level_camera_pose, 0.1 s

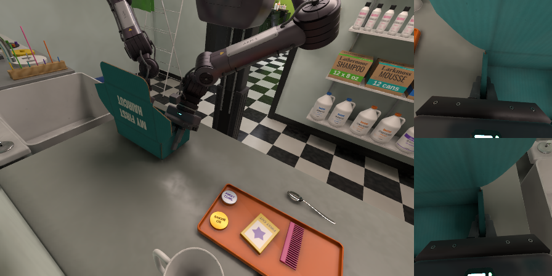R -252 429 606, -33 82 -46, -84 -3 55, 9. L -77 427 489, -31 82 -48, -83 2 56, 9. Base. Camera 475, 6 62 78, 100 -9 0
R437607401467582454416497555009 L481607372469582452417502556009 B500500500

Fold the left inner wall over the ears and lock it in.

R438607402466582455417496555007 L481607372472582450417505555007 B493534459
